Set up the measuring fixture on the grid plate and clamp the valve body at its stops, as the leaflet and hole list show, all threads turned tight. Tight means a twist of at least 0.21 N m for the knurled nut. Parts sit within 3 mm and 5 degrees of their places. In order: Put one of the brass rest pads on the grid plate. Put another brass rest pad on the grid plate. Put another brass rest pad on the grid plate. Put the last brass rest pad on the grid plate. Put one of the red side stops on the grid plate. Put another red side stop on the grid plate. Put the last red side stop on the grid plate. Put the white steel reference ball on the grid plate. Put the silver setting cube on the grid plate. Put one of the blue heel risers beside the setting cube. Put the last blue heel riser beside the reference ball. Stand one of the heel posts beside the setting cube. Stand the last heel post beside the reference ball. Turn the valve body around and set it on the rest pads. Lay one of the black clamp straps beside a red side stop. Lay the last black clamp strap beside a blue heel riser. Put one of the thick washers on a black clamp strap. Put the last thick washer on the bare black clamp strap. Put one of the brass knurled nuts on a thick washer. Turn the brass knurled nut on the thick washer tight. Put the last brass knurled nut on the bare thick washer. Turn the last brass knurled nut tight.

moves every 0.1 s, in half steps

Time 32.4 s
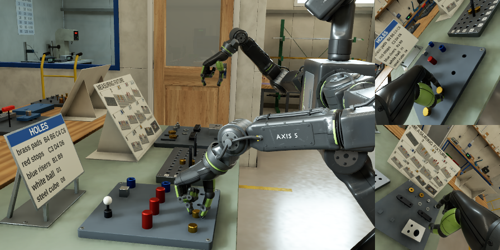C512 R526541647500600500400500507028t515517624i515576625m506544575r490540566l479539560e606539665 L506592449500600499583500445006t515469624i516440625m506456568r490460560l479461554e590526399

L500480500m500500497r500499497l500499498
L502472501
L500462509m500500497
L500458524m500499498r499499499l500499499
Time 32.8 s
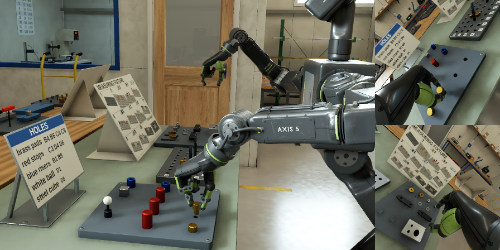C512 R526541647500600500400500507028t515517624i515576625m506544575r490540566l479539560e606539665 L506586450500600499583500445006t515469624i516440626m506456565r491459557l479460552e591526399

L496456551
L496460575
L495466592498498499500m500499499r500498499l500499499
L495472601
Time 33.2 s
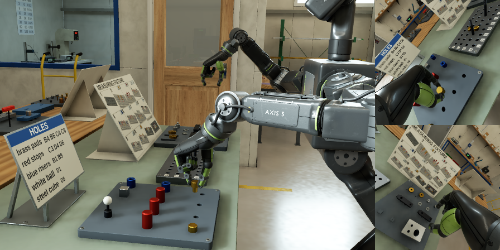C512 R526541647500600500400500507028t515517624i515576625m506544575r490540566l479539560e606539665 L505578464500600499584499445006t515469624i516440626m506455563r490458556l478458551e582529401

Re502500501 L494476605e412518528
L495478606
L495478608
L495480606502498501500
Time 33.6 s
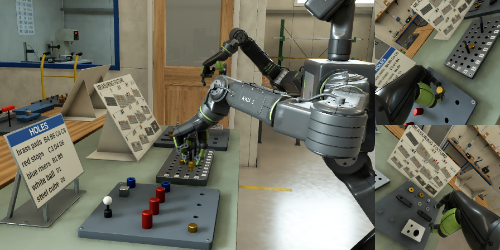C512 R526541648500600500400500507028t515517624i515576625m506544575r490540566l479539560e606539665 L503573487500600498584499445007t515469624i516440626m507455563r490457556l478458550e562533409

L495480606
L496480604e409502573
L496478604e412494585
L496478604e421494587
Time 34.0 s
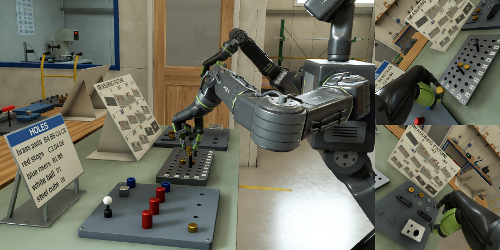C512 R526541648501600500400501507028t515517624i515576625m506544575r490540566l479539560e606540665 L502569511500600499584499446007t515469624i516440626m507455563r490457556l478458550e541534424

Re500500500 L496480604e429492593
L496484604500498500500
L495488606
L496502604
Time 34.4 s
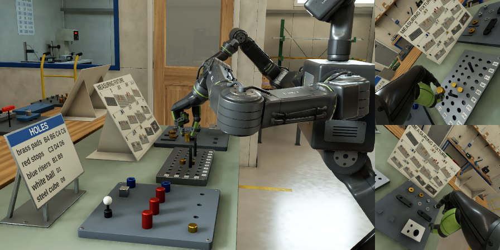C512 R526541648500600500400500507028t515517624i515576625m506544575r490540566l479539560e606539665 L500566531500600499585499447007t515469624i516440626m507455563r490457556l478458550e527532446

L495522597
L497544584
L498562556e490530555
L498570532e498536528
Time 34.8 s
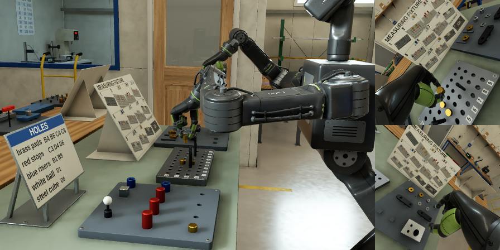C512 R526541648500600500400500507028t515517624i515576625m506544575r490540566l479539560e606539665 L498575552500600498585499447007t515469624i516440626m507455563r490457556l478458550e522536463

L500562513e501532516
L503548503
L503524499
L501510498
